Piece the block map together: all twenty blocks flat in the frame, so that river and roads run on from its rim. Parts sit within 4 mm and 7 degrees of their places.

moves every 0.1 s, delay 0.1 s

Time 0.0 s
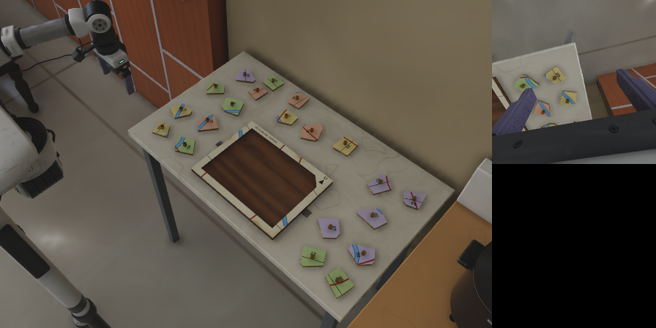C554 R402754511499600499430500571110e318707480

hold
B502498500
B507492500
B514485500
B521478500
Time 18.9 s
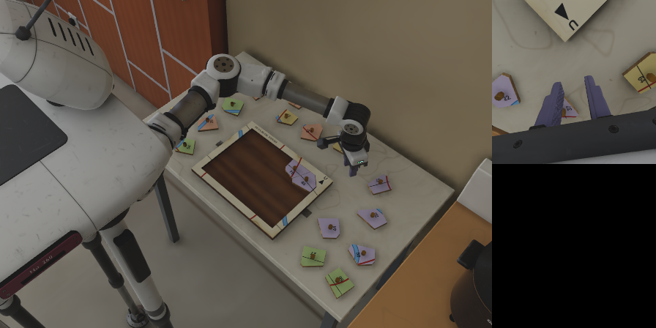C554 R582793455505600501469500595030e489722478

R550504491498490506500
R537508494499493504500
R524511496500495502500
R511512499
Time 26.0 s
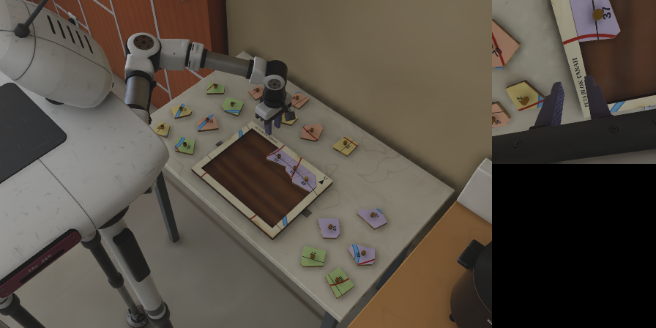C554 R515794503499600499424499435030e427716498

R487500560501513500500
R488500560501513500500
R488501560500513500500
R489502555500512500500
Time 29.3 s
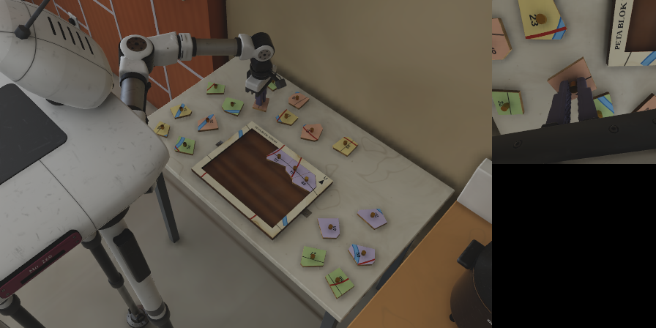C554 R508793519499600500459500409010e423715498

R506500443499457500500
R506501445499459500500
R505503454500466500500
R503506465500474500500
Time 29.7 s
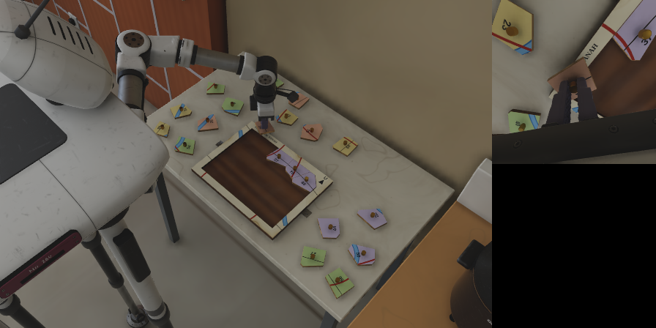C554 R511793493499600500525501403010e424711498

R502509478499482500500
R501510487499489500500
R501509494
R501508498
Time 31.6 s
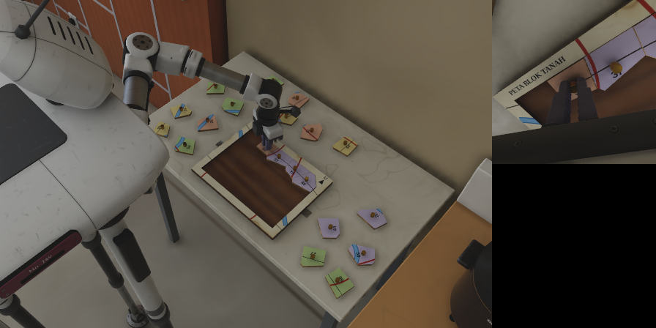C554 R512801486500600500542500409010e427715498

hold
hold
hold
hold
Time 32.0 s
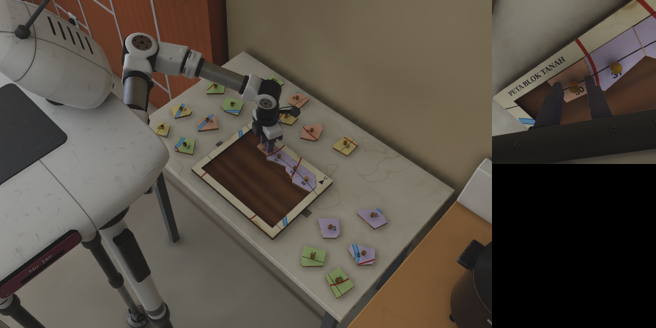C554 R512801486500600500542500409030e427715498

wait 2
R500492501
R502485504
R507482513500504501500
R512485524500510501500
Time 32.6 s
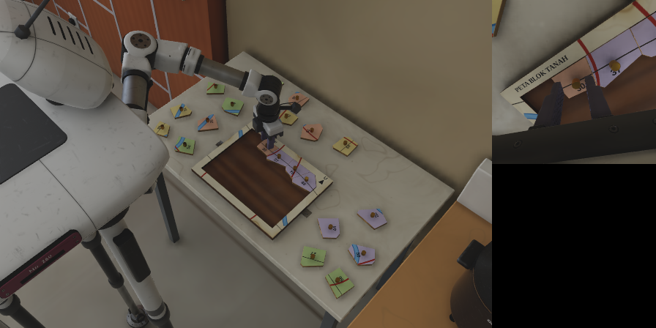C554 R514795490499600500538500407030e428713498

R519491537500515500500
R524496547500518500500
R526499552500519500500
R527501554500520500500
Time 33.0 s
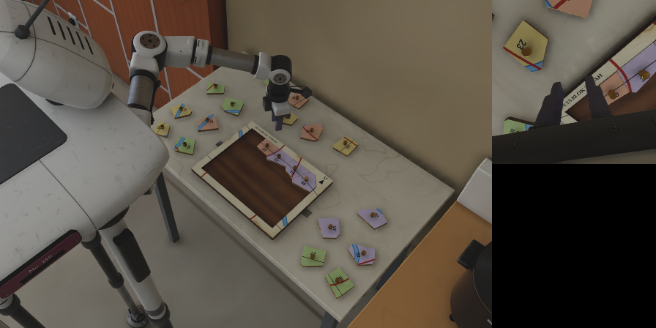C554 R524794511499600499512499401030e436715498

R527501554501520500500
R527501553501520499500
R525502548501518499500
R521503542501516500500
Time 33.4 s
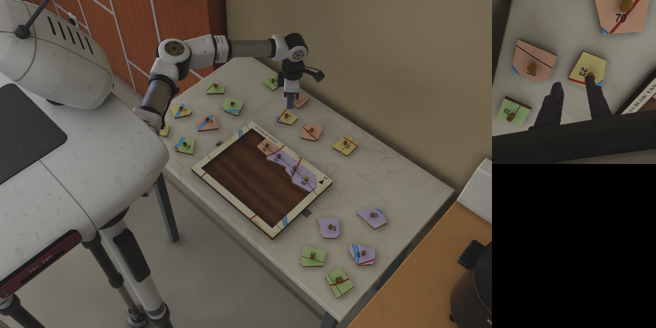C554 R536794533499600499483499401030e453721496

R515506530501512500500
R510509518501507500500
R505510510501503500500
R502509504
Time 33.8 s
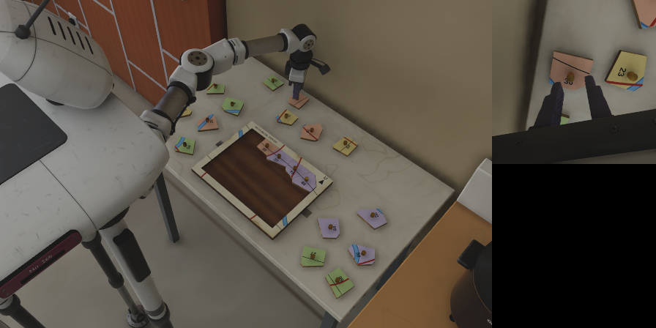C554 R539798540499600499474499403030e465725492

hold
hold
hold
hold
R500506501
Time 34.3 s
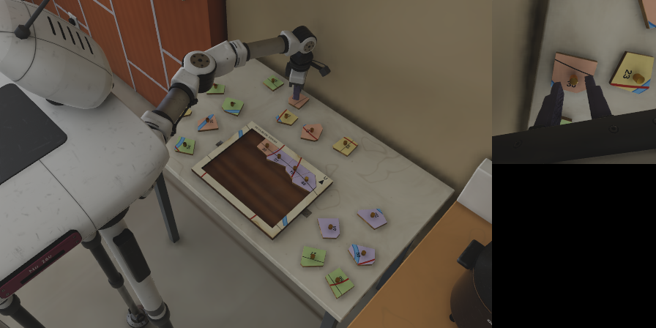C554 R539798540499600499474499403030e465726492

R501512501500501500500
R501513500
R500510500500500500470
R500506500
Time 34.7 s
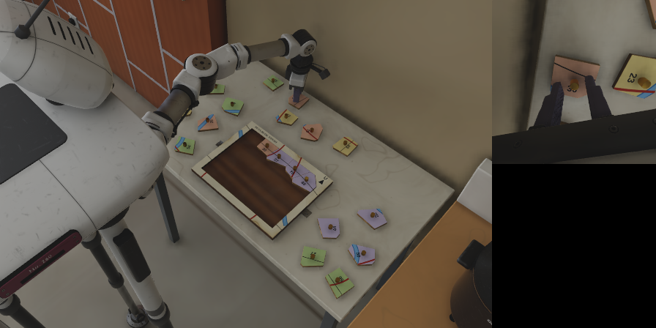C554 R540803540499600499473499404030e466729492

R500502500
hold
hold
hold
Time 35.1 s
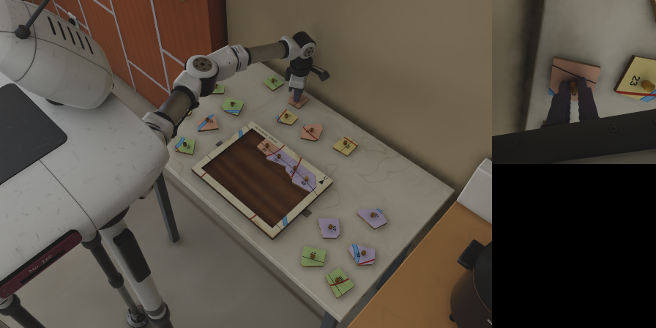C554 R540804540499600499474499404011e466729492

R500498500
R500491500
R498483498500499499500
R492477491500491499500
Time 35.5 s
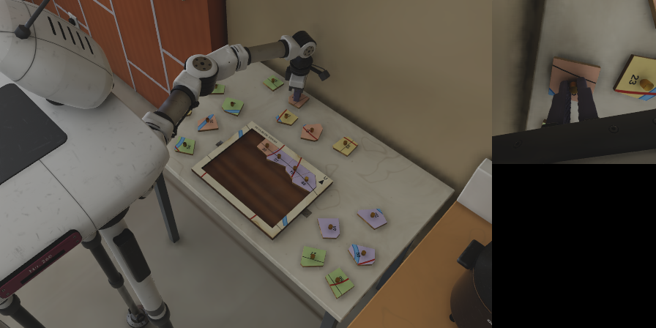C554 R540801540499600499474499404011e464727492

R484476482500480500500
R474483469500469500500
R465492458499461500500
R459498453499456500500
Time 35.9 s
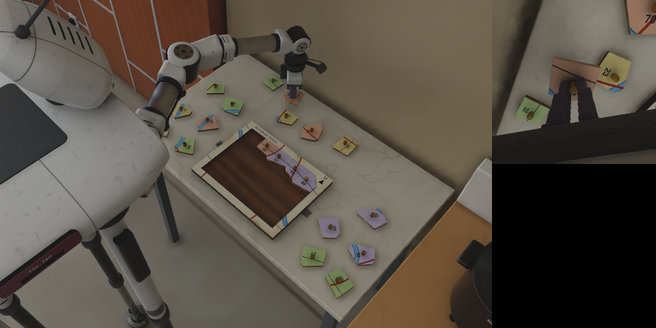C554 R529793527500600501517501401011e445718498

R457500451499454500500e448487503
R457500450499454500500
R458500451498455500500
R464503458498460501500
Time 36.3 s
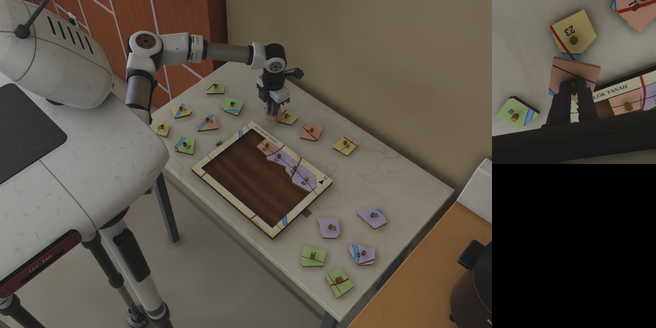C554 R512793509500600501570501428011e423711498

R471505466499468501500
R480508476499477500500
R488510485499485500500
R494511493500493500500
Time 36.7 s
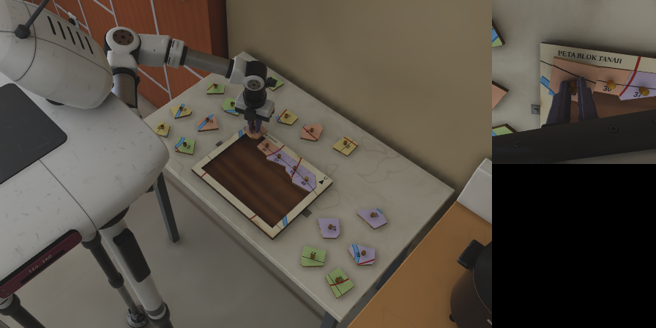C554 R501796495499600500594500466011e415709496

R498510498
R500505500
hold
R500500500
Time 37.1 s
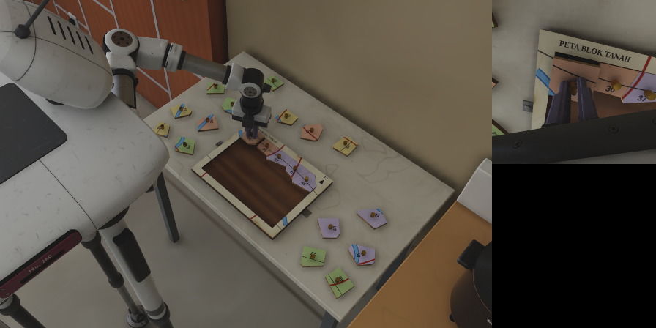C554 R500798495499600500595501467011e415710496

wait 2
R500501500
R500502500
R501503500
R501505500
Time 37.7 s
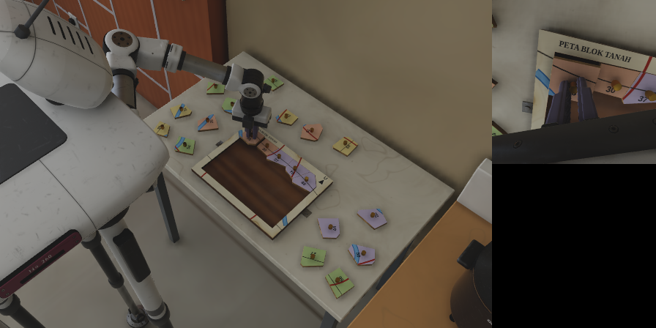C554 R500799495499600500594501467011e415711497

R500505500
R500504501
R501503502
R501503501
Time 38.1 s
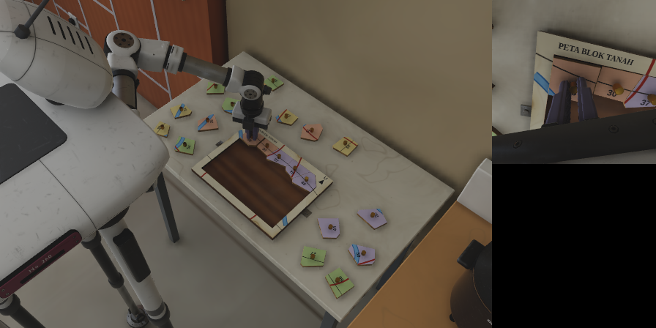C554 R500801495499600500595501467011e416712497

R501502500500500500519
hold
R500500500
hold
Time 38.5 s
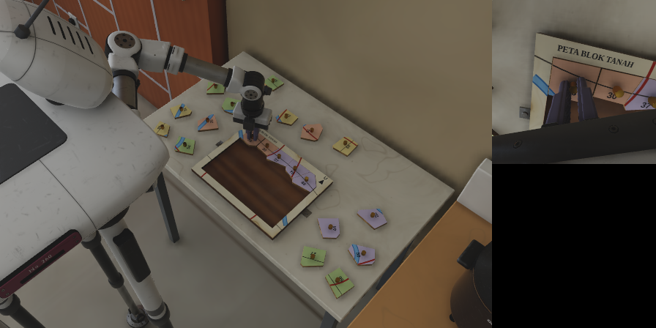C554 R501802495499600500595501467022e416712497

hold
hold
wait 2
R501491499
R503483496
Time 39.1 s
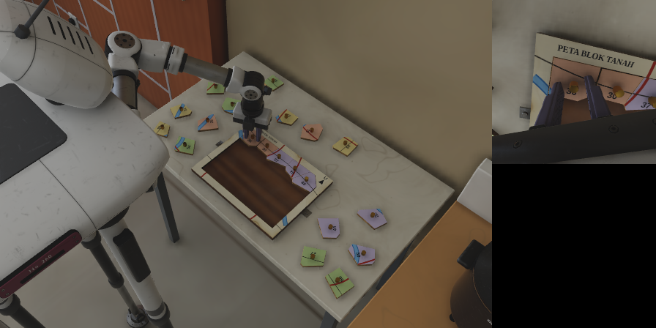C554 R501800495499600500595501467030e416711497

R510482485500503500500
R518485473500506501500
R527491460499508501500
R534498450499510500500
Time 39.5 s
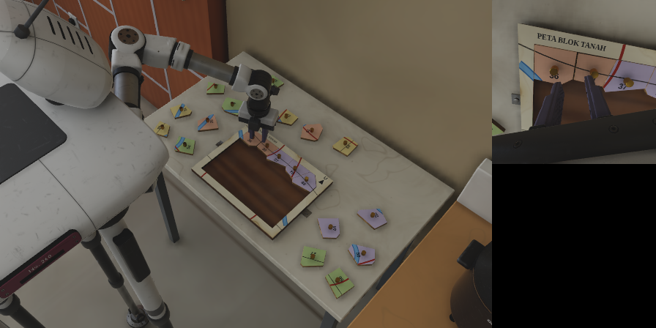C554 R508794484499600500592501460030e424708497

R537500446500511500500
R537500446500511500500
R536500446500511499500
R536500446500511499500e553508492
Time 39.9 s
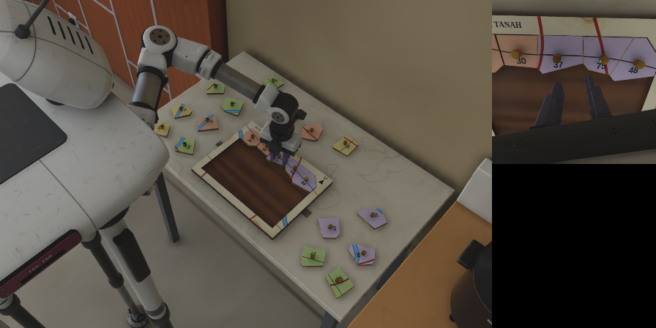C554 R524794460499600500584501445030e446709496

R536500446499510500500
R537500446499510500500
R537500445500511500500
R536500446500511500500
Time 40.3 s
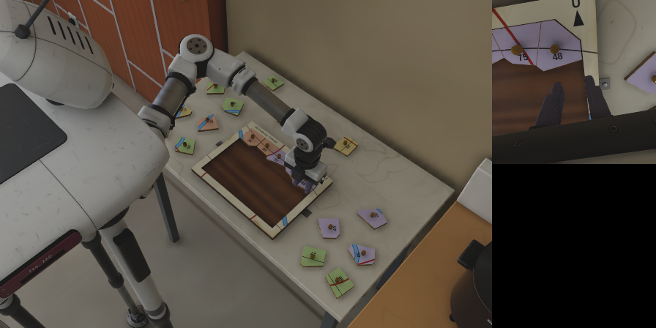C554 R542794434498600500572502431030e471712489

R533501450500510499500
R530502455500509499500
R523505466500507500500
R514509478499504500500
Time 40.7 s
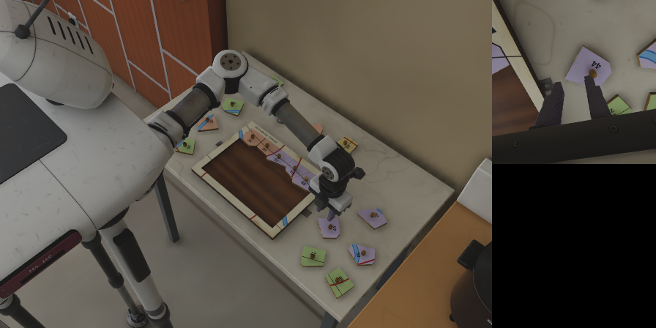C554 R552795417498600501564502423030e490715477

R507510490499502499500
R502509497
hold
R500502500
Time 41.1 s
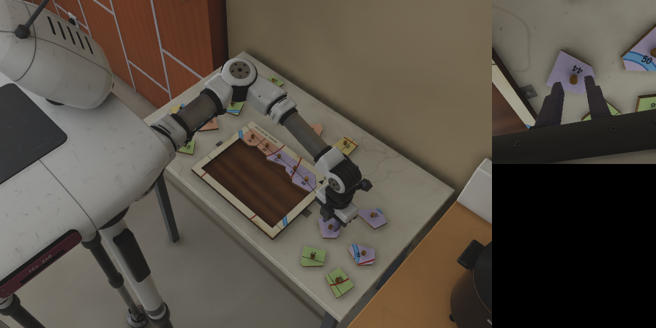C554 R554799414499600500563501422030e492717475

hold
hold
R500505501501500500500
R500511502
R500512501
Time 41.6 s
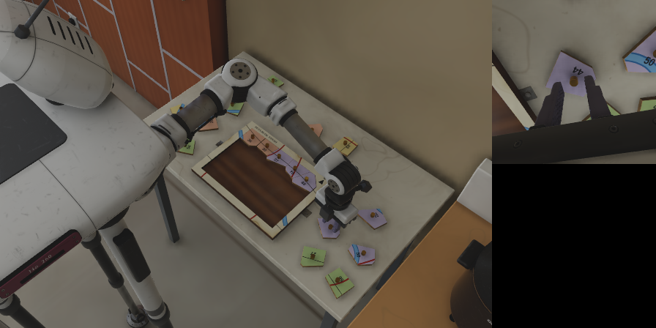C554 R554802415499600501563501422030e492718475

R500509500500500500470
R500505500
hold
hold
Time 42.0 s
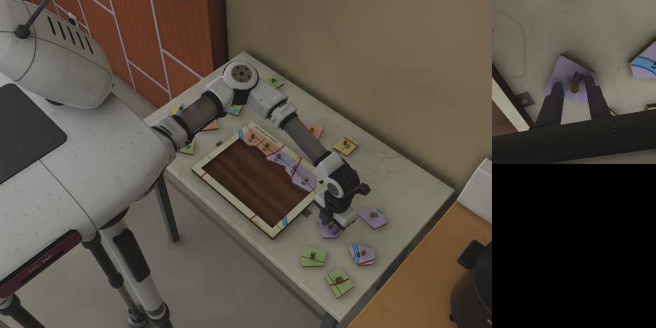C554 R554804415499600501563501422019e493720475

hold
hold
R500499500
R500492500
R499485501500502500500
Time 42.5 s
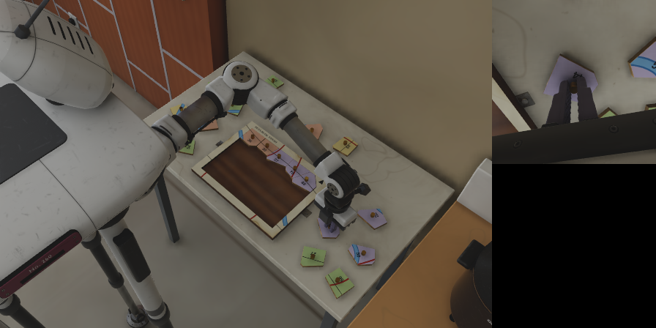C554 R554802415499600501563501422010e492719475

R496480504500511500500
R493479509500522500500
R489484514500533501500
R486490517500541501500
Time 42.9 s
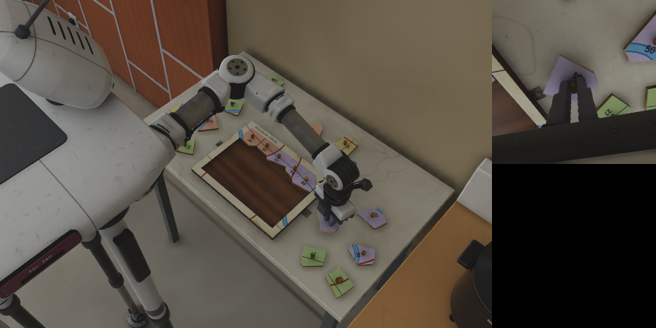C554 R552795418499600501542501409010e488714478

R485495518499543500500
R485498519500543500500
R485500519500544501500e481504513
R484500519500544501500
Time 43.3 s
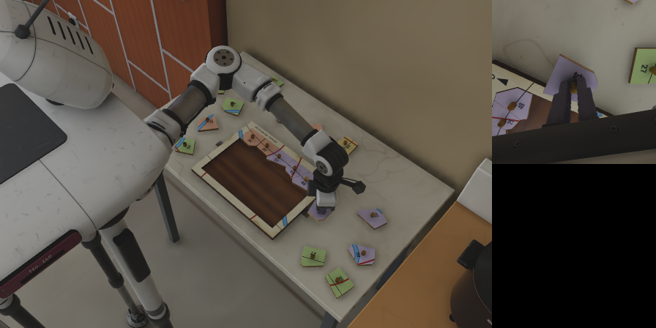C554 R545793427499600500471500404010e479714484

R484500519500544500500
R484500519500544500500
R485500520500543500500
R485501520500543500500
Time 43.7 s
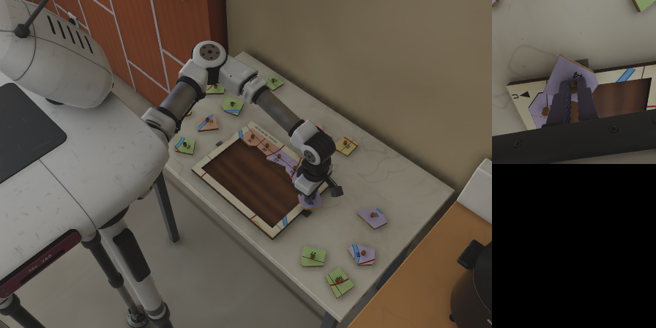C554 R538793434499600500423499436010e469714490

R484503519500544501500
R485505518500542501500
R488508514500534500500
R492510509500524500500
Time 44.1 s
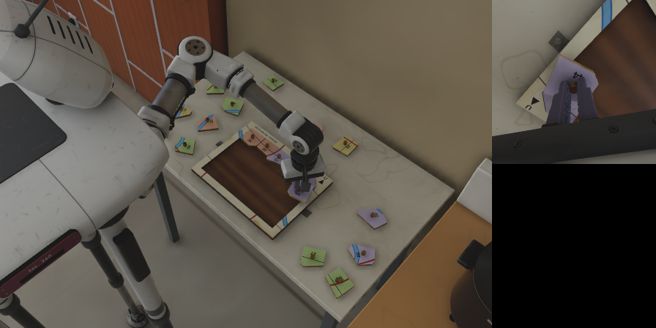C554 R532794442499600500400499494010e461714493

R497510504500512500500
R499508502
R500505501
R500501500500500500500
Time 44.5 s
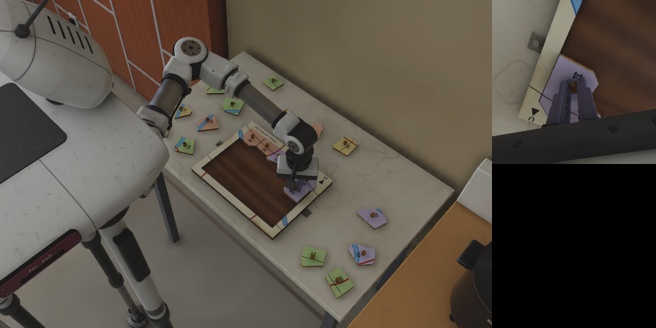C554 R531798444499600500400499510010e460716494

R500500500
hold
R500500500
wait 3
R500501500
R500503500
R500505500
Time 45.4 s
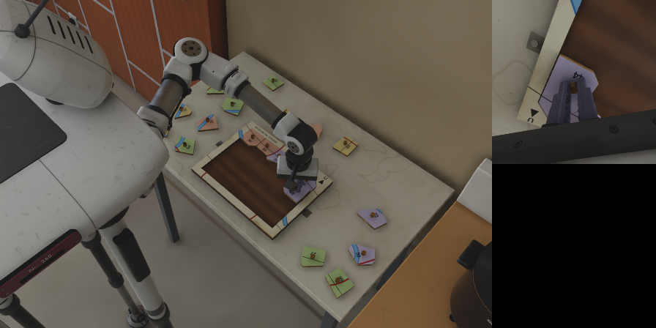C554 R531799444499600500400499510010e460716494

R500505500
R501505500
R501504500
hold
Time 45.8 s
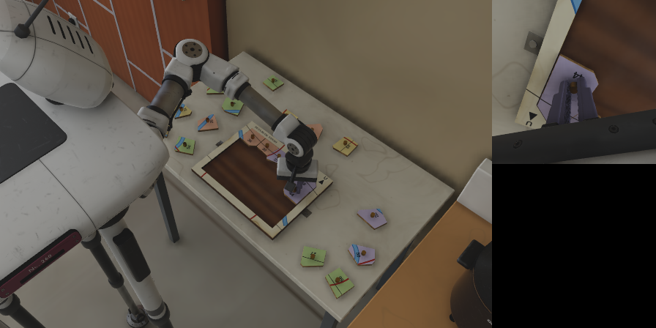C554 R531801444499600500400499510010e461717494

R500501500500500499520
R500501500
hold
hold
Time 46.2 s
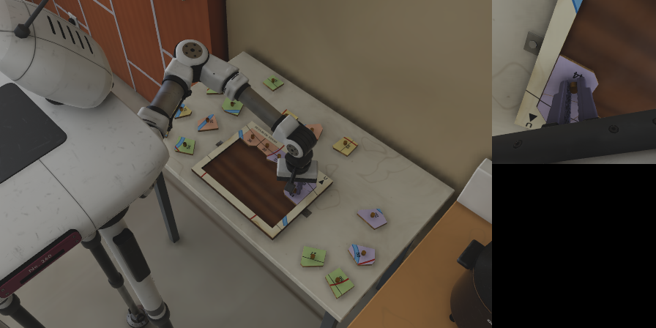C554 R531801444500600500400500510020e460718494

hold
hold
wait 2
R501492499500500501500
R503484497500501501500
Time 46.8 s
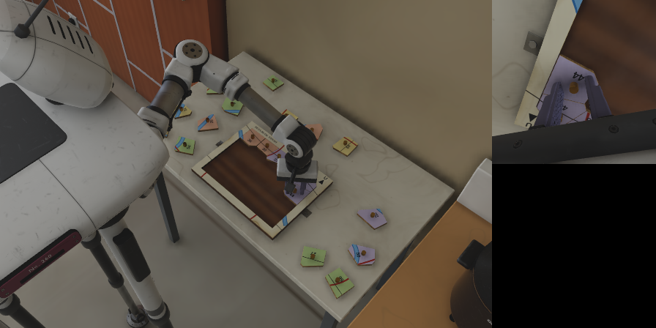C554 R531801444499600500400500510030e461717494

R511482488500504500500
R521484477500508500500
R532491465500512500500
R540497457500514500500
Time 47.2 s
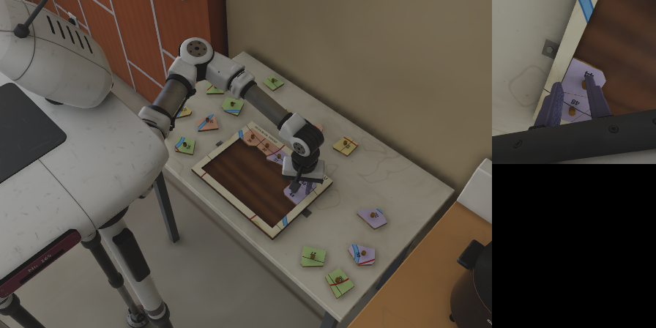C554 R538794437499600500402499518030e471715489

R542500453500515500500
R543500452500515500500
R543500452500515500500
R542500453500516499500
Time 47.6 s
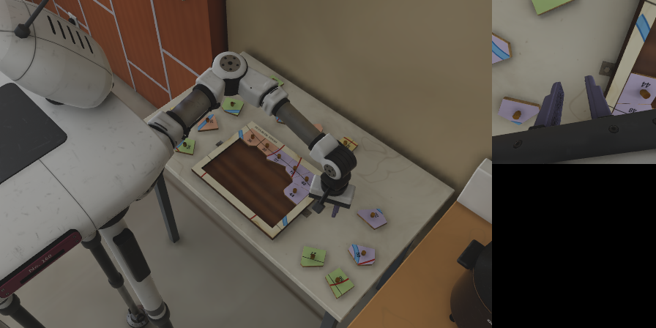C554 R556794416498600500408498540030e494717473

R539500456500515499500
R535502461500512499500
R527506472500509499500
R517509483500506499500
